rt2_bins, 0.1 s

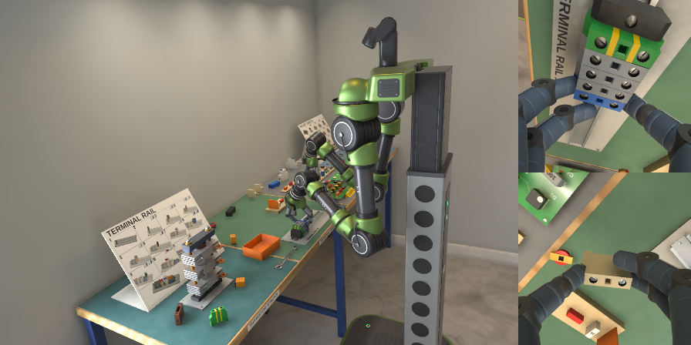R 456 -254 122, 0 0 -100, -76 65 0, 29, tips 0 -24 145, 12 16 144, -12 28 147. L 383 48 54, -1 -33 -94, 98 20 -9, 28, tips 0 22 144, 12 -30 145, -12 -14 143. Base. Camera -293 1404 779, 51 -80 -31, -86 -51 -10

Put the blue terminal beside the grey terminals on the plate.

0 128 128 128 128 128 128 226 128 128 128 128 128 128 128 128 128 128 128 128 128 128 128 233 128 126 127 128 129 128 128 129 128 128 128 128
